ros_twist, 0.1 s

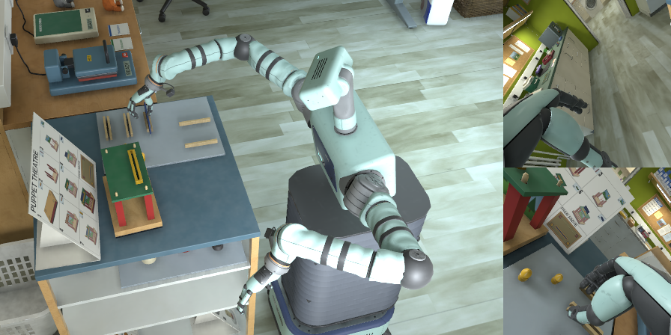R 633 -434 146, 0 0 -100, 100 2 0, 30, tips 13 18 105, 18 60 106, 4 61 105. L 462 402 204, 0 0 -100, -91 -42 0, 81, tips 13 10 103, 18 -89 104, 3 -90 105. Base. Camera 721 1164 1525, -20 -66 -72, -96 27 3

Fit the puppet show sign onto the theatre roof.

right_twist: {linear: {x: -0.050, y: -0.224, z: -0.105}, angular: {x: 0.00, y: 0.01, z: -0.04}}
right_gripper: {position: 0.030}
right_thumb: {thumb_x: 0.000, thumb_y: 0.000, thumb_z: 0.000}
right_index: {index_x: 0.000, index_y: 0.000, index_z: 0.000}
right_middle: {middle_x: 0.000, middle_y: 0.000, middle_z: 0.000}
left_twist: {linear: {x: 0.000, y: 0.000, z: 0.000}, angular: {x: 0.00, y: 0.00, z: 0.00}}
left_gripper: {position: 0.081}
left_thumb: {thumb_x: 0.000, thumb_y: 0.000, thumb_z: 0.000}
left_index: {index_x: 0.000, index_y: 0.000, index_z: 0.000}
left_middle: {middle_x: 0.000, middle_y: 0.000, middle_z: 0.000}
cmd_vel: {linear: {x: 0.000, y: 0.000}, angular: {z: 0.00}}
